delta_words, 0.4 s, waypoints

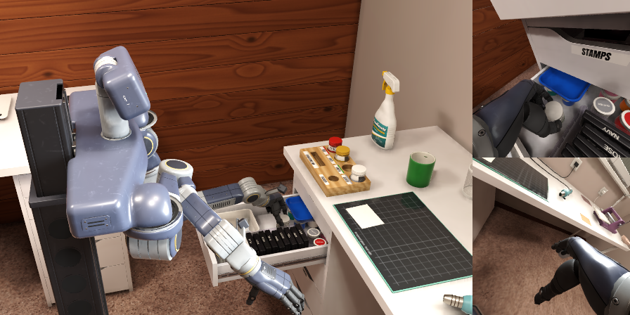R 90 978 894, 2 100 2, 99 -2 -15, 96, tips 15 -12 123, 21 106 124, 4 106 125, -13 107 122, -28 104 102. L 168 1197 1496, 41 91 -11, -28 0 -96, 27, tips 15 -17 124, 15 -75 125, 6 -44 74, -10 -40 66, -21 -39 59. Base. Camera 1254, 0 53 85, 100 0 0

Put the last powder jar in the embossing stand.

R right 0 L up 38 close 17t501482497i502517497m500500496r500500496l501499497 B500500500
